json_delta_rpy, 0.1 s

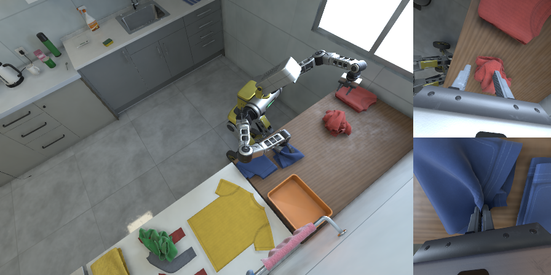R 326 -182 29, 0 0 -100, -4 -100 0, 5. L 435 377 202, 0 0 -100, 100 1 0, 51. Base. Camera 507 -866 1345, -43 29 -86, 73 67 -14

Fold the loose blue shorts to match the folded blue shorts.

{"right": {"rotation": {"roll": -0.2, "pitch": 0.0, "yaw": -0.1}}}
